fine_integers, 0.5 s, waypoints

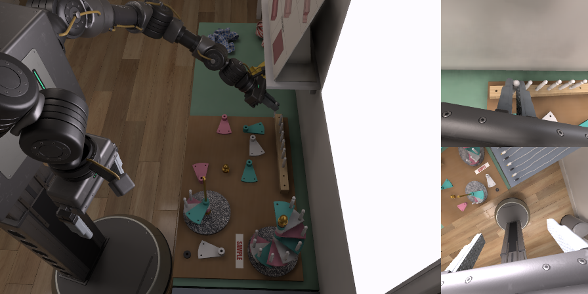R 369 -117 575, 0 0 -100, 0 -100 0, 110. L 580 571 137, 79 3 -62, 3 -100 0, 8. Base. Camera 651 -323 1140, -17 54 -82, 96 29 -1
36869,-11744,57492,31410,-9,-16,11000,57954,57123,13682,-28089,-406,-13693,825,0,0,0

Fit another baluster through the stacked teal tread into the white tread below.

36874,-11784,57513,31416,-9,-4,11000,49428,39461,18590,-29319,5376,-14207,39,-17,1,4
